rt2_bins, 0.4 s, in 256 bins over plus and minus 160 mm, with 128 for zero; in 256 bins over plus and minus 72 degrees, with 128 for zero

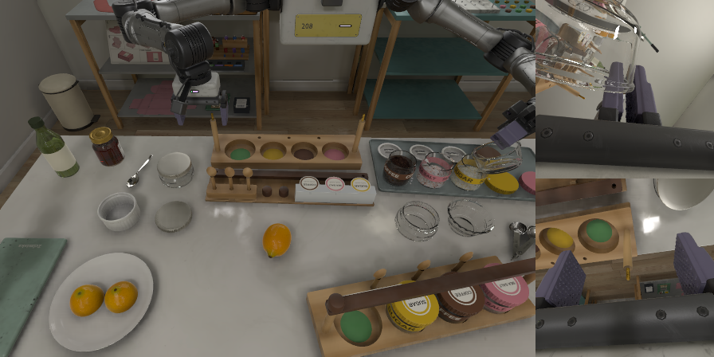R 518 -344 193, 0 0 -100, 0 -100 0, 94. L 583 347 182, 51 -82 -26, 44 -1 90, 8. Base. Camera 1133 -179 646, -68 -1 -74, -1 100 -1

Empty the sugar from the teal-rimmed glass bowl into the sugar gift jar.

0 128 128 128 128 128 128 0 163 120 121 127 169 130 255 128 128 128
